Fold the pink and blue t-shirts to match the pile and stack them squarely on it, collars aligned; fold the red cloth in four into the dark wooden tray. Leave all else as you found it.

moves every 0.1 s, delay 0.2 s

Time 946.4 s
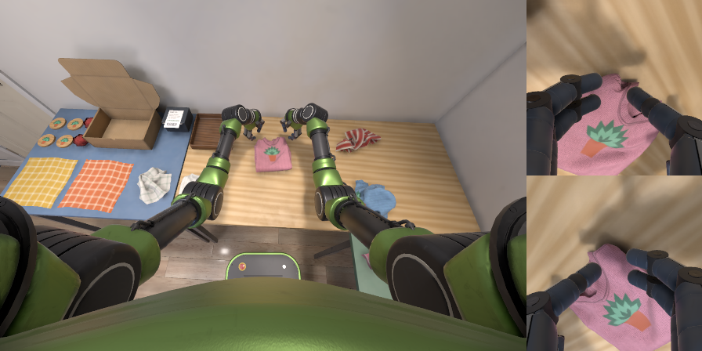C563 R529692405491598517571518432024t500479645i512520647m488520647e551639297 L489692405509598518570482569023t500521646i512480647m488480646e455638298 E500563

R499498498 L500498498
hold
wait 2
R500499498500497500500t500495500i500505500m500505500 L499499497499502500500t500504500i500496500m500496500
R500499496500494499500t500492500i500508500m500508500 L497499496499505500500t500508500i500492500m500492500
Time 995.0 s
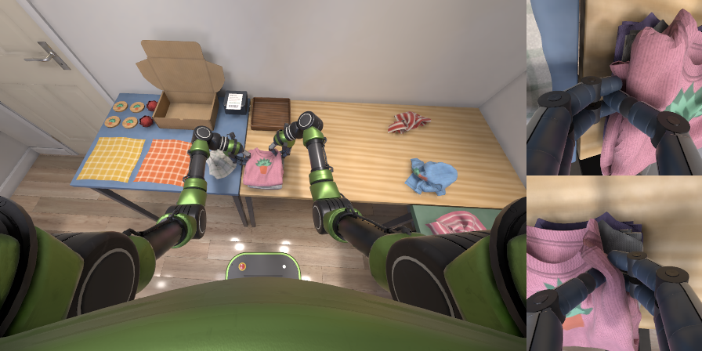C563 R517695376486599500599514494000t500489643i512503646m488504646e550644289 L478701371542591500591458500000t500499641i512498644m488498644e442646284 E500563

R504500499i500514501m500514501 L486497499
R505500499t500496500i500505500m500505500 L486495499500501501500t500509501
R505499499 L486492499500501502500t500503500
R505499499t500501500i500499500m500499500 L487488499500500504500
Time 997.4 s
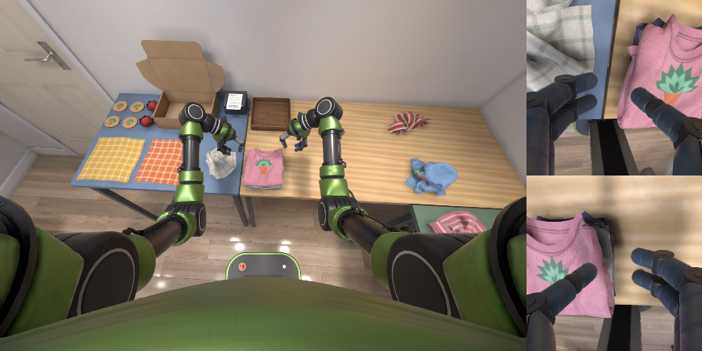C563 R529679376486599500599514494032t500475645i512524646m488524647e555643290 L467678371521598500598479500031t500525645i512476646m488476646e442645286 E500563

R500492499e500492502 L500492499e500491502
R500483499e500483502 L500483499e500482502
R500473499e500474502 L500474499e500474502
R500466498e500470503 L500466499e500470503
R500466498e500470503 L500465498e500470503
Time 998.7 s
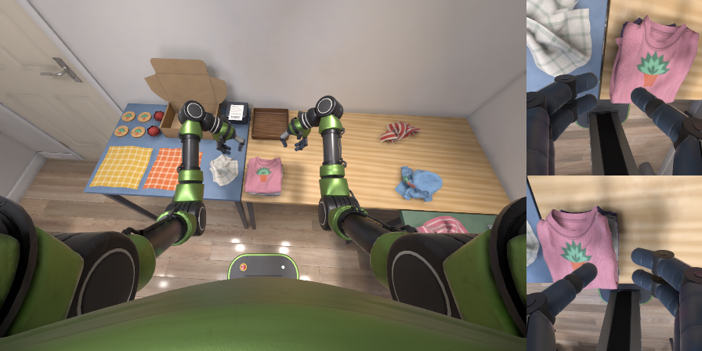C563 R529677376486599500599514494032t500475645i512524646m488524647e554644290 L467677371521598500598479500031t500525645i512476646m488476646e442646286 E500563

hold
hold
hold
B500498500
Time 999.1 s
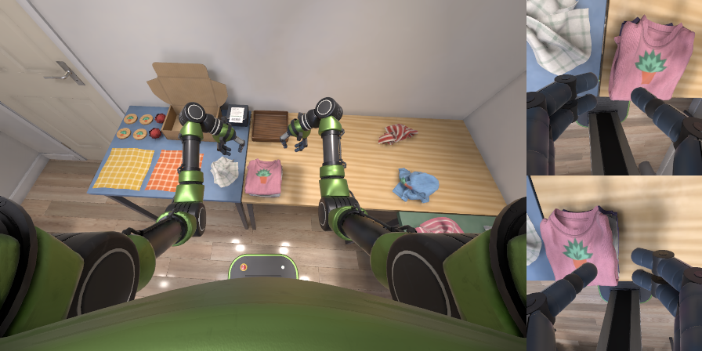C563 R529679376486599500599514494032t500475645i512524646m488524647e555643290 L467678371521598500598479500031t500525645i512476646m488476646e442645286 E500563

B501492500
B502481500
R502499499 B503470500
B503460500
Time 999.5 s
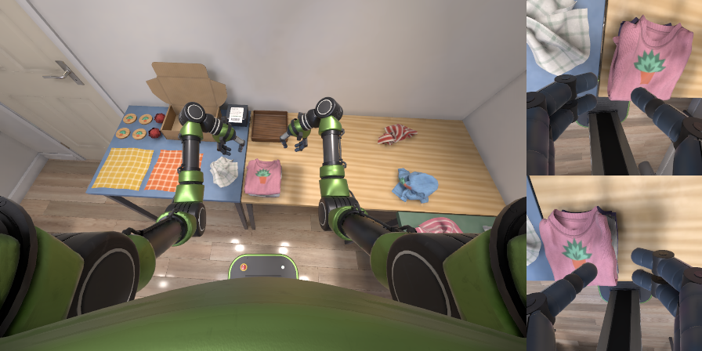C563 R530679376486599500599514494032t500475645i512524646m488524647e555643290 L468678371521598500598479500031t500525645i512476646m488476646e443645286 E500563

B504452499
L504499499500500501500 B505444499
L501499499 B506438499
B506434500
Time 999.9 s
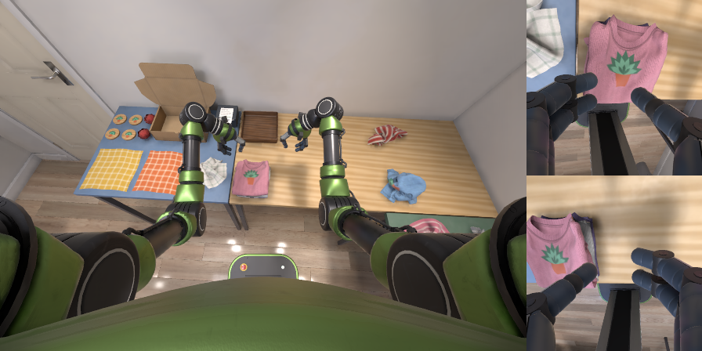C563 R530679376486599500599514494032t500475645i512524646m488524647e553643290 L468678371521598500598479500031t500525645i512476646m488476646e440645285 E500563

B506432500
B506432500
B506433499
B505436499
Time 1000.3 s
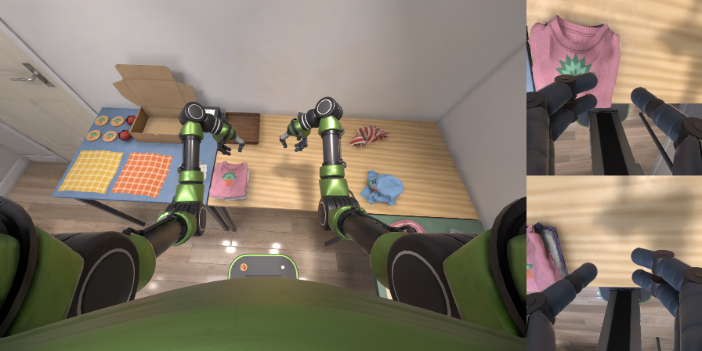C563 R529679376486599500599514494032t500475645i512524646m488524647e551643290 L467678371521598500598479500031t500525645i512476646m488476646e439645285 E500563

B505441499
B504448500
B504456500
B503465500
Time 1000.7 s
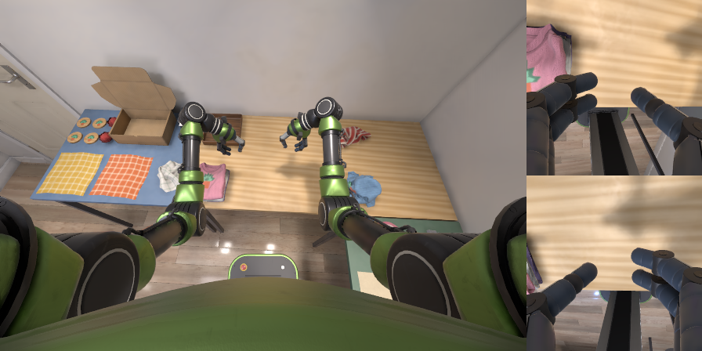C563 R529679376486599500599514494032t500475645i512524646m488524647e551643290 L467678371520598500598480500031t500525645i512476646m488476646e438645285 E500563

B503475499
B501485499
hold
hold
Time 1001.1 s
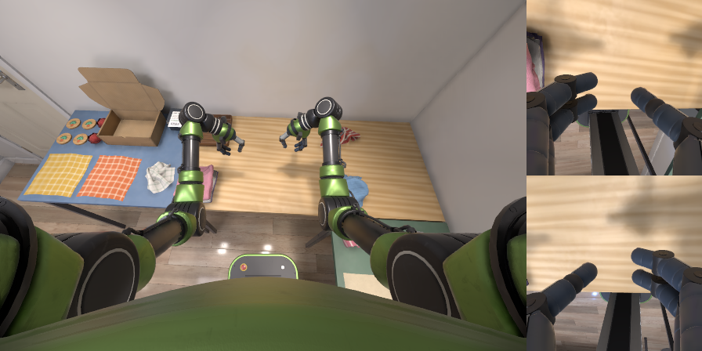C563 R528679376486599500599514494032t500475645i512524646m488524647e552643290 L466678371520598500598480500031t500525645i512476646m488476646e440645286 E500563

hold
hold
hold
hold
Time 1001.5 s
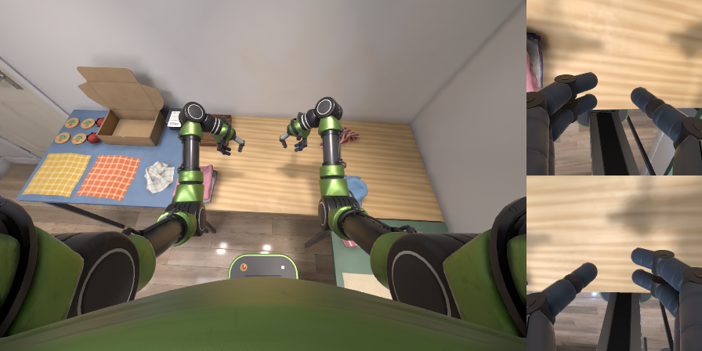C563 R529678376486599500599514494032t500475645i512524646m488524647e555643290 L467678371521598500598479500031t500525645i512476646m488476646e443645286 E500563

hold
hold
hold
hold
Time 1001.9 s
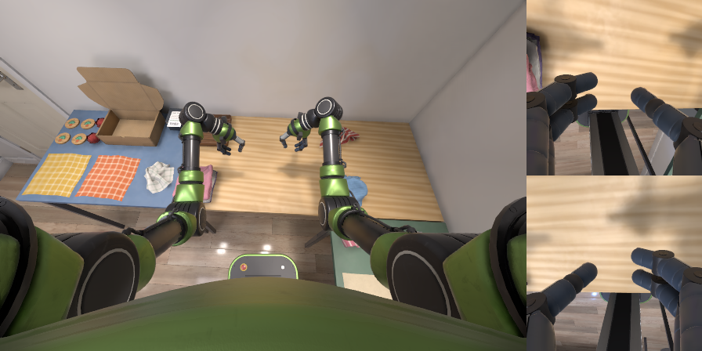C563 R529679376486599500599514494032t500475645i512524646m488524647e554643290 L467678371521598500598479500031t500525645i512476646m488476646e442645286 E500563

R507501496t500498500i500502500m500502500
R515503492500500499500
R527506487500499498500
R535509483
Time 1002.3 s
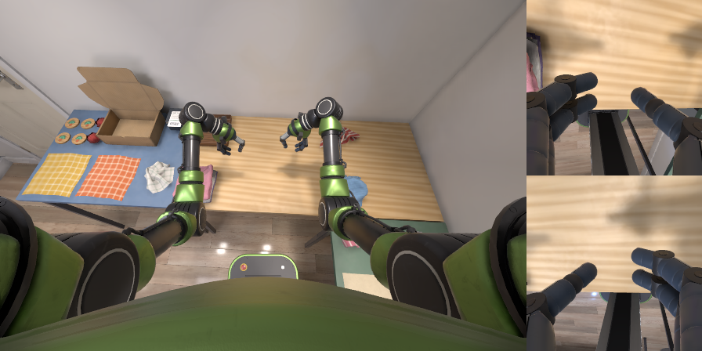C563 R530679376486599500599514494034t500474645i512525646m488525647e555643290 L467678371521598500598479500031t500525645i512476646m488476646e442645286 E500563

R539512479500499497500
R540514477500499497500
R539515477500499497500
R538516477500499497500
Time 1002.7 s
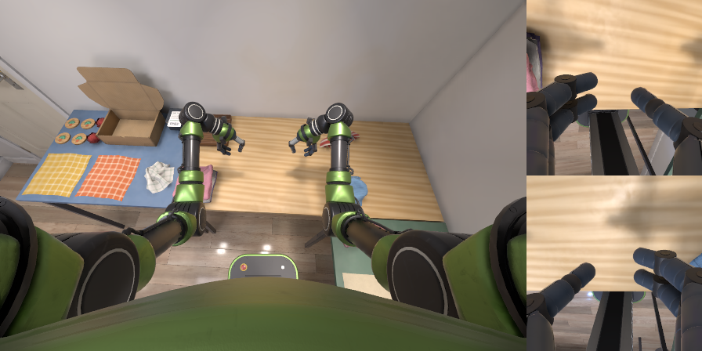C563 R541682371488599500599512495036t500473645i512526646m488526647e557645286 L467678371521598500598479500031t500525645i512476646m488476646e442645286 E500563

R537517476500499497500
R536518476500499496500
R535519474500498496500
R534520474500498496500
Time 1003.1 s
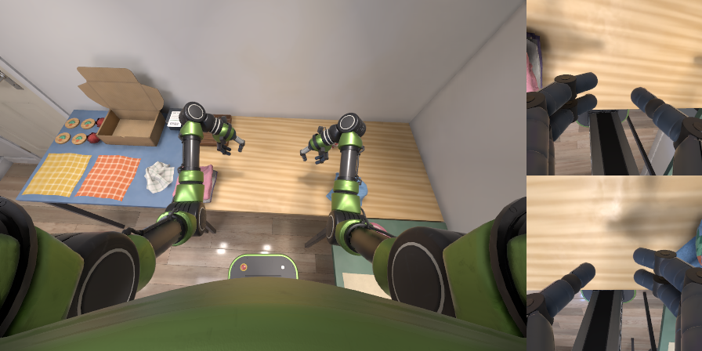C563 R553687364491600500600509497036t500473645i512526646m488526647e560648280 L467678371521598500598479500031t500525645i512476646m488476646e442645286 E500563

R533522474500498496500
R531523474500498496500
R530526473500498496500
R528526473
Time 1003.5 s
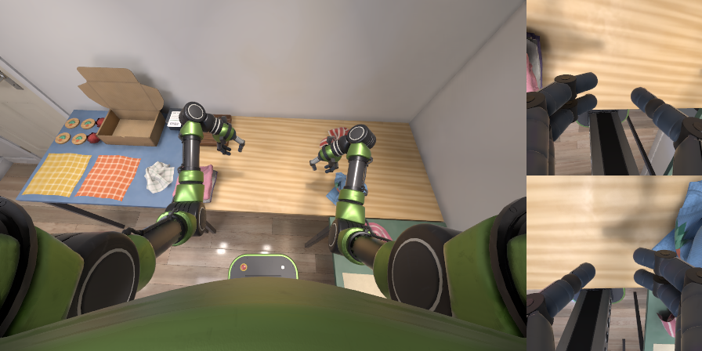C563 R564694356495600500600505499036t500473645i512526646m488526647e562650273 L467678371521598500598479500031t500525645i512476646m488476646e442645286 E500563

R524524476500499497500
R518519481500499497500
R511511487
R505505493
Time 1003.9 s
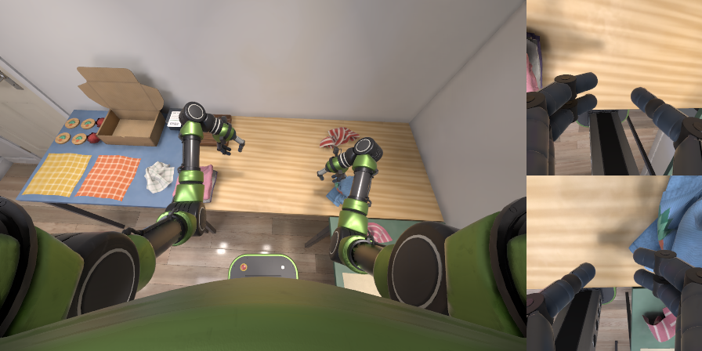C563 R573702348499600500600501500036t500473645i512526646m488526647e562652267 L467678371521598500598479500031t500525645i512476646m488476646e442645286 E500563

hold
hold
hold
R505496502500501500500 L508500496t500502500i500498500m500498500
R511493504500503500500 L518501493500500501500
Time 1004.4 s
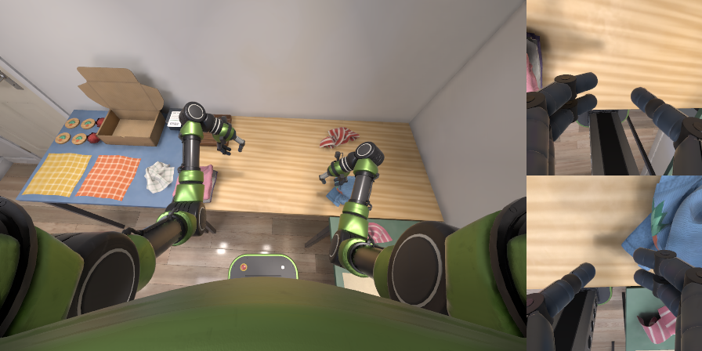C563 R575705346500600500600500501036t500473645i512526646m488526647e562652265 L467678371521598500598479500031t500525645i512476646m488476646e442645286 E500563

R520488509501506500500 L533503489
R525485511502508500500 L544504486500500502500
R529483514502509500500 L552505483
R530483514502509501500 L555505482500500502500
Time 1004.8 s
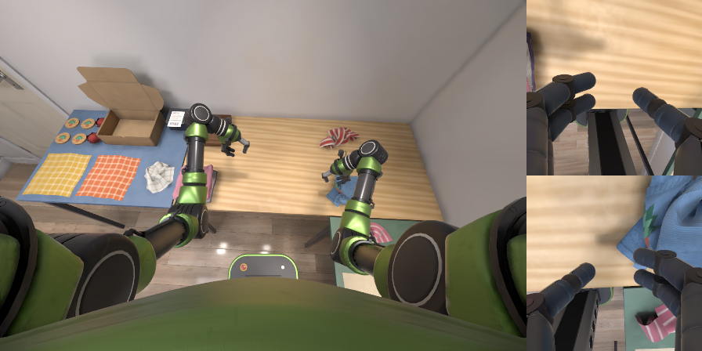C563 R579703348500600501600500497036t500473645i512526646m488526647e563652266 L474679369520598500598480500035t500527645i512474646m488474646e444646285 E500563

R530483514502509501500 L555506482
R529483513502509500500 L554506483501499502500
R528484513502509500500 L554506483
R527486513502509500500 L554506482501499502500
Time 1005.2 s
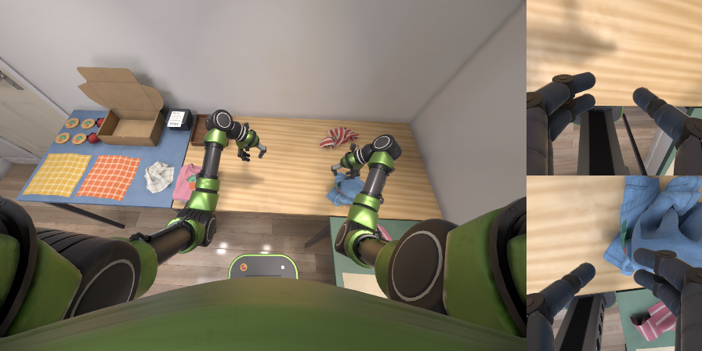C563 R588697353499600503599501487036t500473645i512526646m488526647e567650271 L491681364517598499598483500035t500527645i512474646m488474646e449648281 E500563

R526487513503510500500 L554506482
R525489512502510500500 L554506483500500502500
R524490511502509500500 L554506484
R523491511501508500500 L554507484500500502500
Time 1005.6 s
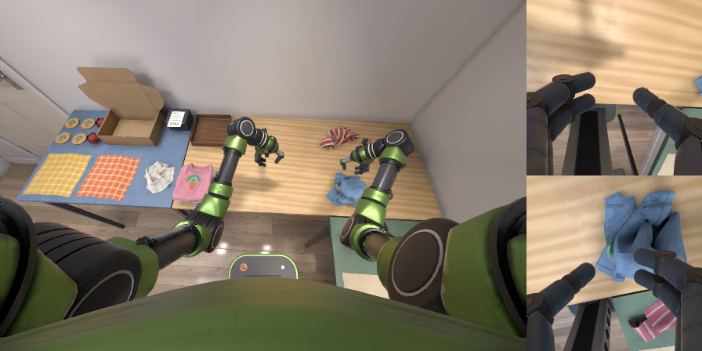C563 R597693357499600505597502477036t500473645i512526646m488526647e571648275 L508683359515599500599485501035t500527645i512474646m488474646e454648278 E500563

R522492511500508500500 L554507484500500502500
R521493511499508500500 L555507484500500503500
R521493511499508500500 L555507484500500503500
R520493511498507500500 L555508483500500504500
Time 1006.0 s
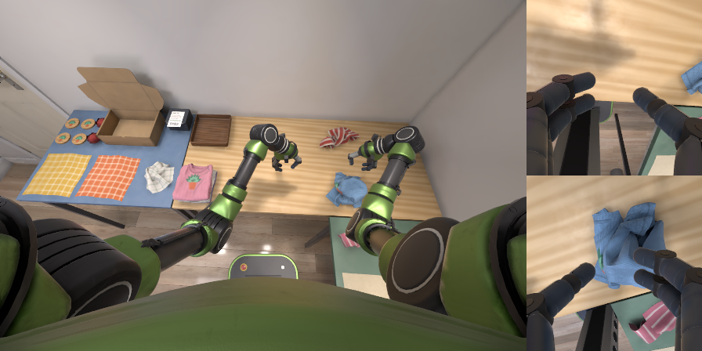C563 R605691361499600506595502467036t500473645i512526646m488526647e575646279 L526686354512599500599488501035t500527645i512474646m488474646e460647278 E500563

R520493510498507500500 L554508484501500504500
R519494510498507499500 L554508484501500504500
R518495509498507499500 L554508485501500503500
R518495509498507500500 L554508485500500503500
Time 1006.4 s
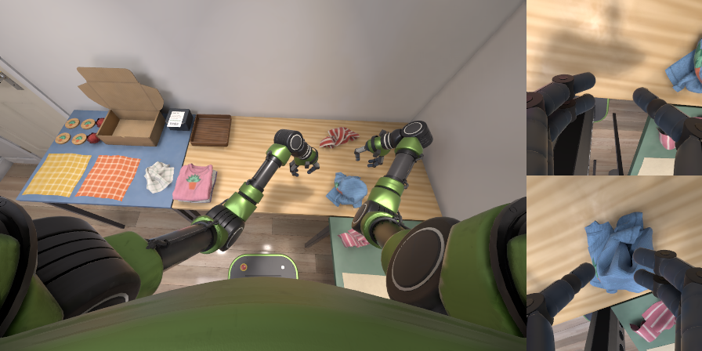C563 R612689365499600503592502460036t500473645i512526646m488526647e579643284 L544689349507600500600493501035t500527645i512474646m488474646e469644280 E500563

R517496509498507500500 L554508485500500503500
R516496508498508500500 L553508485500500504500
R513497507499507500500 L546507487
R509497505499505500500 L536505489501500502500
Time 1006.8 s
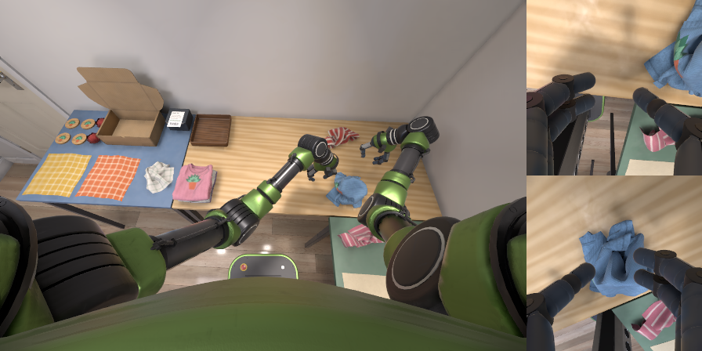C563 R618688368500600501588501453036t500473645i512526646m488526647e583639288 L561692345503600500600497501035t500527645i512474646m488474646e479639283 E500563

R505498502 L521502493
L510500495
L502499498500500500500
hold
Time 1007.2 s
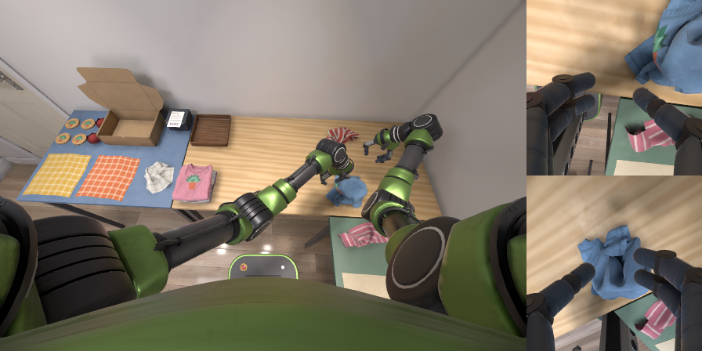C563 R621688370499600500585500448036t500473645i512526646m488526647e585637290 L572693342500600500600500501035t500527645i512474646m488474646e489633285 E500563

L499499499
hold
R499501499 L499501499
R499506499e501506501 L499507499e501506501
R499515499e501515501 L498515499e501515501
